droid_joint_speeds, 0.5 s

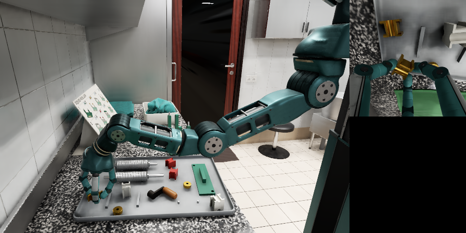R joints -17 59 50 -15 -68 -146, 708 184 902, 7 14 -99, -97 23 -3, 25, tips 0 -31 153, 13 8 152, -13 8 153. Torso joints 592. Base. Camera 393 691 1358, 14 -93 -33, -99 -15 1

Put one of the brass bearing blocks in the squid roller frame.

[0.05, -0.05, 0.23, -0.02, -0.05, -0.01, 0.93, 0.000, 0.000, 0.000, 0.000, 0.000, 0.000, 0.000, 0.000, 0.000, 0.000, 0.000, 0.000, 0.000]
